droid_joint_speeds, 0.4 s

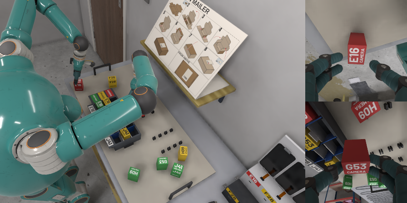R joints 108 24 -89 73 102 -102 90, 462 -44 153, -14 -38 -91, 93 -37 1, 39, tips 0 -28 145, 12 28 147, -12 28 146. L joints 116 89 -126 135 -85 68 -55, 264 327 96, -22 10 -97, -41 -91 0, 45, tips 0 32 145, 12 -31 146, -12 -31 147. Torso joints 471. Base. Camera 92 -623 990, 40 52 -76, 85 -51 10

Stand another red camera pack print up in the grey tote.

[-0.10, 0.12, 0.11, 0.08, 0.53, 0.20, 1.72, 0.81, 0.000, 0.000, 0.000, 0.000, 0.000, 0.000, 0.000, 0.000, 0.000, 0.00, 0.01, 0.00, 0.00, 0.00, 0.00, 0.00, 0.64, 0.000, 0.000, 0.000, 0.000, 0.000, 0.000, 0.000, 0.000, 0.000, 0.000, 0.000, 0.000, 0.000]
